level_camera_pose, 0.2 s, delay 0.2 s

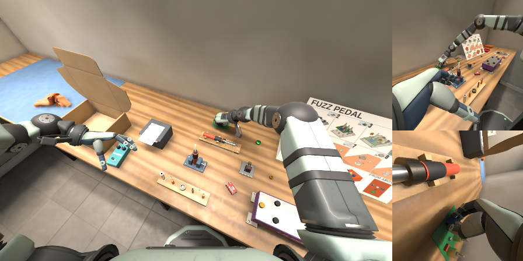R 138 624 539, 13 91 40, -95 1 31, 12, tips 13 28 104, 20 53 105, 5 53 105, -8 34 51. L -238 419 223, 51 66 -56, -74 1 -67, 81, tips 13 10 103, 18 -89 104, 3 -89 105, -11 -90 102. Base. Head 0 52. Camera 644, 0 79 62, 100 0 0
R535656385513591540405501531012t500500500i500500500m500500500r500500500 L440605306551566444426501433081t500500500i500500500m500500500r500500500 B500500500 E500500

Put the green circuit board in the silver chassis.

R534654385514591540405501531000t502520492i498490496m500490496r500500497
